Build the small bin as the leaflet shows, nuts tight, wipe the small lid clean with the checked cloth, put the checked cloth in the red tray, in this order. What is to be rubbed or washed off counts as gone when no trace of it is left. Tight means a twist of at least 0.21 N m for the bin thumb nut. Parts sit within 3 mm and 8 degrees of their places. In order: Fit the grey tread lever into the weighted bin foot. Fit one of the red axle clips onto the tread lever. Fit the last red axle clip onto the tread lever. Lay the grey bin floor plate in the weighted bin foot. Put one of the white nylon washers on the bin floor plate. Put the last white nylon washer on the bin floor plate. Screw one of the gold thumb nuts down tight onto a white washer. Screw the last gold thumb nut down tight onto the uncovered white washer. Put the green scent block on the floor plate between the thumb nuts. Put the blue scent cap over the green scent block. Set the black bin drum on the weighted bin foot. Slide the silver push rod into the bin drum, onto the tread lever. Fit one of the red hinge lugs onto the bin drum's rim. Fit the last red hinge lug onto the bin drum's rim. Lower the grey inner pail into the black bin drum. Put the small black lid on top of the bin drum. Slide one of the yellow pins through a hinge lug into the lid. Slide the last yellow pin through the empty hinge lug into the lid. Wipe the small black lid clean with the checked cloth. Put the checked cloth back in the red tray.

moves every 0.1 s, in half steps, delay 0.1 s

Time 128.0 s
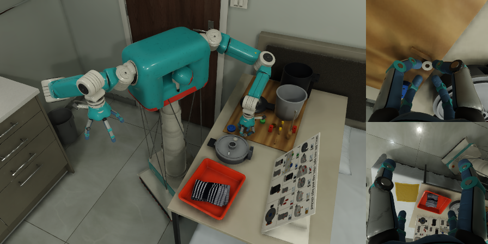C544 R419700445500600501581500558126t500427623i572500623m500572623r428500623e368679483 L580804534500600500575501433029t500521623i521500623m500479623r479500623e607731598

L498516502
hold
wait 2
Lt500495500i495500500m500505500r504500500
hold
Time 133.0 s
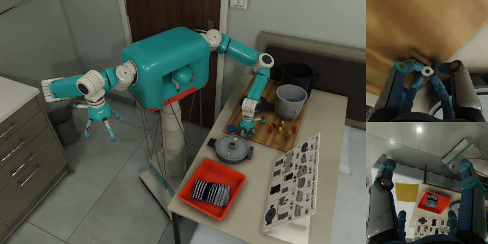C544 R419700445500600501581500558126t500427623i572500623m500572623r428500623e368679483 L580807533500600499581499441021t500518622i516500621m500484622r484500622e606733598

Lt500498500
Lt500501501i505500502m500497502r496500502
Lt500497501i505500502m500500502
Li504500502m500501502
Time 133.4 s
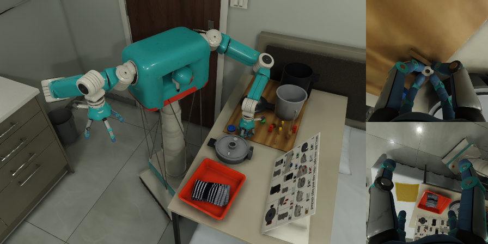C544 R419700445500600501581500558126t500427623i572500623m500572623r428500623e368679483 L580807533501600499581499441019t500518622i516500621m500486621r485500622e606733598

Lt500496501m500503501
Lt500495500m500504500
Lt500494499m500505500
Lm500501500
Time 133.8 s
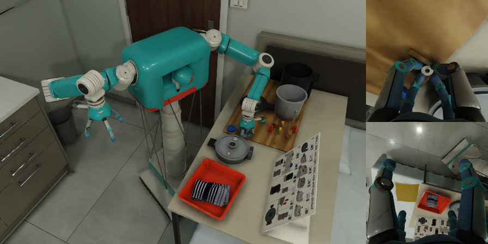C544 R419700445500600501581500558126t500427623i572500623m500572623r428500623e368679483 L580807533501600499581499441018t500517624i519500623m500485624r481500623e606733598

Lt500495497i494500498m500506497r505500498
Lt500494497i492500497m500508496r508500497
Li493500497r507500497
hold
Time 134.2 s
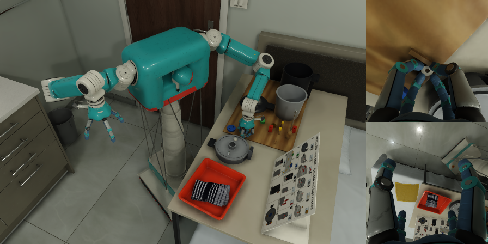C544 R419700445500600501581500558126t500427623i572500623m500572623r428500623e368679483 L580807533501600499581499441015t500515624i516500622m500487623r485500622e606733598

Li499500500m500507497r501500500
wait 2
L498500504
L498496504
L498492502
L500488502t500495498i498500499r502500499
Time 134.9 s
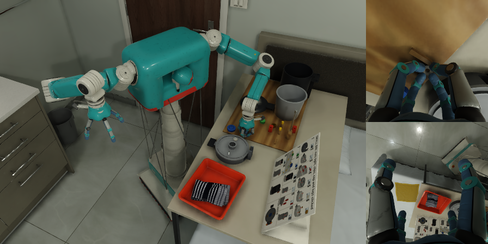C544 R419700445500600501581500558126t500427623i572500623m500572623r428500623e368679483 L580806534500600499581499441011t500514623i513500621m500489622r487500621e606733598

L500480500t500497499m500504498r502500499
L500474500
L500480500
L500490502
